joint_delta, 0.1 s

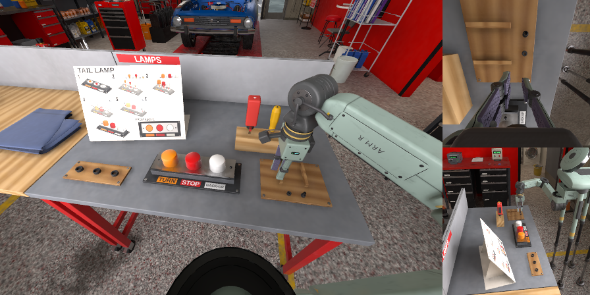R joints 85 101 -71 125 -69 98 -46, 569 -124 100, 0 1 -100, -100 1 0, 22. Torso joints 597. Base. Head 8 45. Camera 237 11 509, 70 9 -71, 13 -99 0

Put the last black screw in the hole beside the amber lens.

R572502478492486488415500 B500500500 E500500
